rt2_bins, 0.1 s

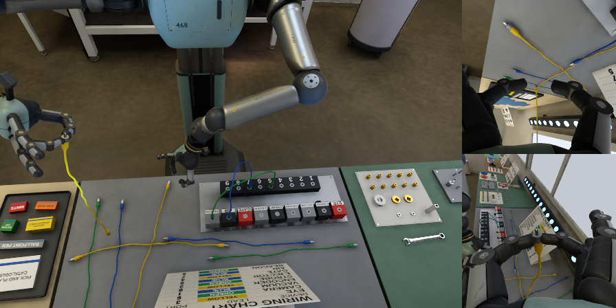R 603 -291 574, 43 87 -26, 88 -33 34, 6, tips 0 -14 128, 23 79 145, 0 9 131, -23 81 144. L 465 -113 148, 25 -44 -86, 87 49 0, 32, tips 0 26 129, 23 -103 129, 0 -24 131, -23 -102 129. Base. Camera 979 -16 1049, -55 10 -83, 10 99 5

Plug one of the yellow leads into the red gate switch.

0 121 141 128 128 127 130 255 128 128 128 128 128 128 128 128 128 128 128 128 128 128 128 128 128 128 190 128 128 128 128 128 128 128 128 128 128 128 128 128 128 128
